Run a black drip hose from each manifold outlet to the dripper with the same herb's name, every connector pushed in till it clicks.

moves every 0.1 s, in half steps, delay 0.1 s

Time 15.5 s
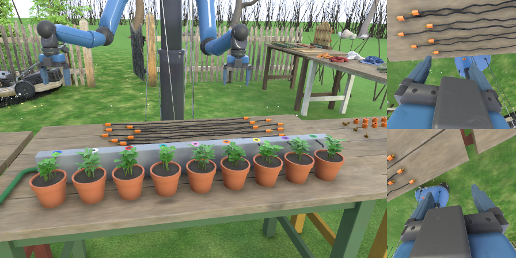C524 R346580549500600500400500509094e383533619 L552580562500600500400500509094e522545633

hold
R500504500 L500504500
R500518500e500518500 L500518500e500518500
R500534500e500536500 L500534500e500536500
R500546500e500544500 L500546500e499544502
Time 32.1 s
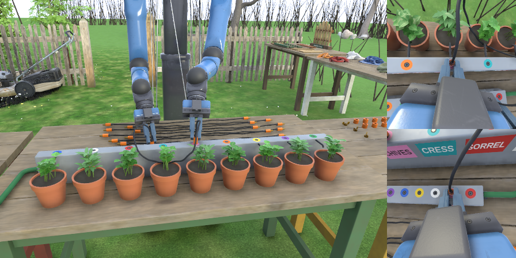C524 R463617476524574437406501466013e433567589 L504601453499575433400498500012e524550567

R498538502511500504500 L506542503513500498500
R500518500506500501500 L504520503506500499500
R500506500502500500500 L502506500502500498500
R500496500 L502494500
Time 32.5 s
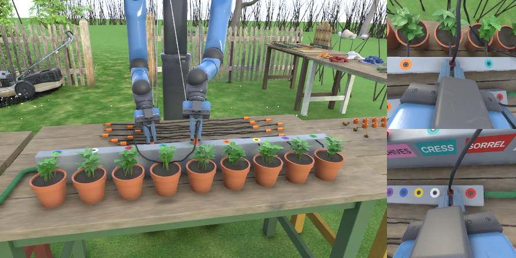C524 R463617476524574437406501465013e432568591 L504601453499575433400498500012e524553570

R500494500500500500500 L502492500500500500500
hold
hold
hold
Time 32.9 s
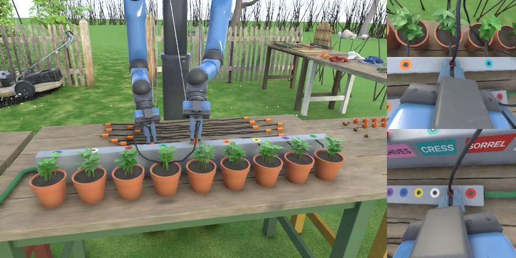C524 R463617476524574437406501465013e432568591 L504601453499575434400498500012e524553570

R500500500 L500498500
R500506500500500500512 L500504500500498500512
R500504500
R500502500 L502500500
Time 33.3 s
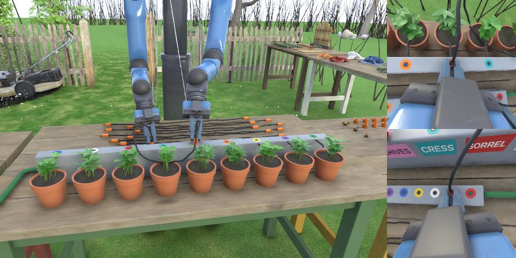C524 R463617476524574437406501465013e432568591 L504601453499575434400498499012e524552569

hold
R502498500 L500496500
R499494506 L499490506
R496492509 L499482514500502498500
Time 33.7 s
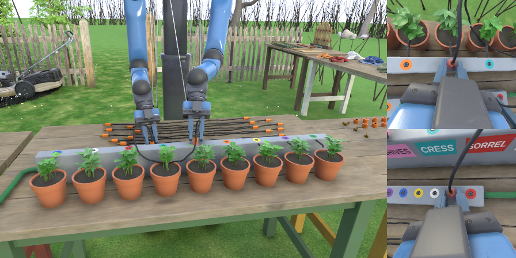C524 R463617476524574438406501465025e432568591 L504600453499575434400498499024e524552570

R495490517 L499470524505506495500
R491486523501498504500 L500456529510508492500
R488484528506492511500 L501444527517514487500
R488484530511484518500 L503438525522518482500
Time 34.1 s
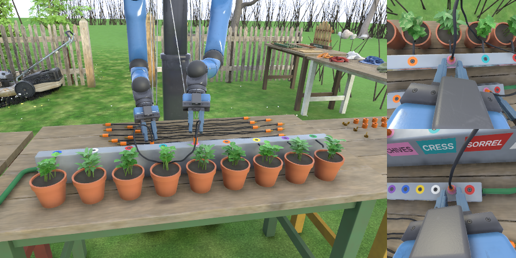C524 R462614480523576439407499464025e431568595 L504593459500579438400503504024e524553571

R488486530515482525500 L514442523522520480500
R488486530517482528500 L524456525522520480500
R488482528515480527500 L539472532522518482500
R489478526515480527500 L551486541522518482500
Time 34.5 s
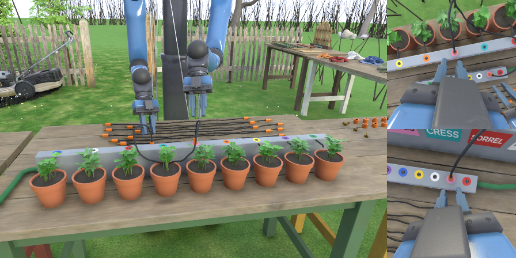C524 R459611486516584449413488452025e432568594 L507582463503586450403515519024e524551568

R489474522517480528500 L560496546522518482500
R492474521517480528500 L564500549522518482500
R492472519515480527500 L564502549522518482500
R491470517515480527500 L564502547520518480500
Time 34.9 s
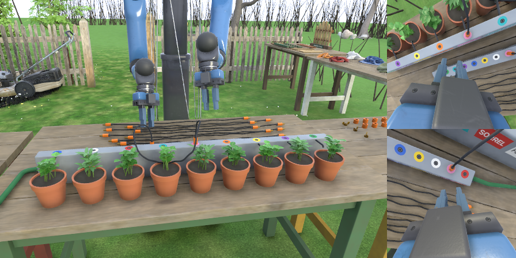C524 R457605492503593463427476436025e434567589 L521580475510593465410524538024e528553569

R491470517517480528500 L566500548520518480500
R491472517517482528500 L566502550520518481500
R491472517515482527500 L568502548520518481500
R489476516517480528500 L566502548520518480500
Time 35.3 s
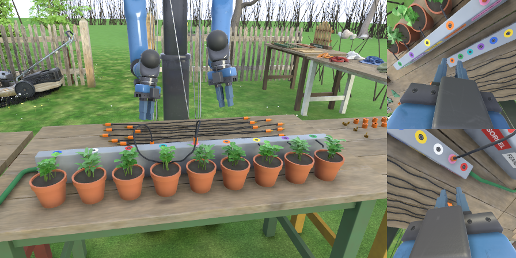C524 R454598496488596474443471423025e436566583 L536581485520595477421529554024e532555573

R487488512517480526500 L564510547520518480500
R486502509515480525500 L561518544520518481500
R484516507515480527500 L557528542522518480500
R483524505517480528500 L555534541522518480500
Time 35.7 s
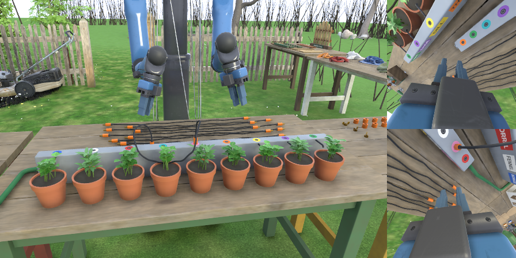C524 R452596498474595481460472413025e438566580 L549583494530594487433531567024e534557576

R483528503515480527500 L555538539522518480500
R483530503515480527500 L555542539522518480500
R483530503515482527500 L553542539522516482500
R483528503515482527500 L553540539524516482500
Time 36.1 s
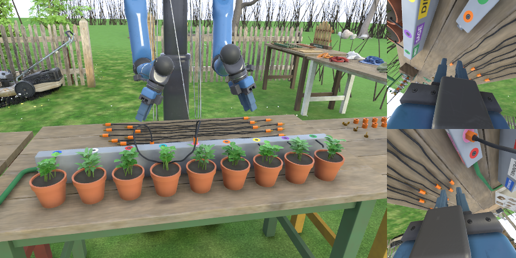C524 R448603499454588488482478404025e441565577 L563593504545589499450526582024e537560583

R483528503515480527500 L553542539524518482500
R485528501515480525500 L553540539522518482500
R487526502515480525500 L553540539522518482500
R489526502515480527500 L554540537522518482500
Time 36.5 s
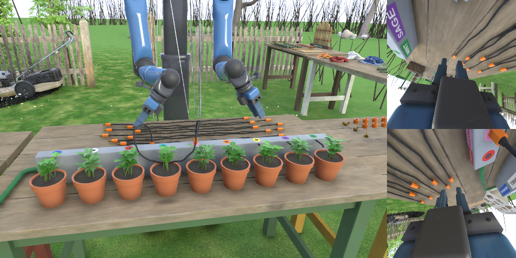C524 R444610499438578490501488401025e443564576 L575602513557582508465516592024e538563588

R492530500513482525500 L552544535522518480500
R494530499510486520500 L547548532520518480500
R496528499506492511500 L538552526518516483500
R500526502504496503500 L527548520514512489500
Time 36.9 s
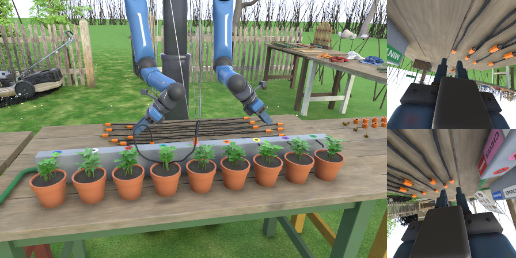C524 R442616500427567489514499401025e445563574 L586612520570571512479504598024e539564593

R500520502 L516538513507508493500
R500514500 L507528507
R500508500 L504516503
L502506500
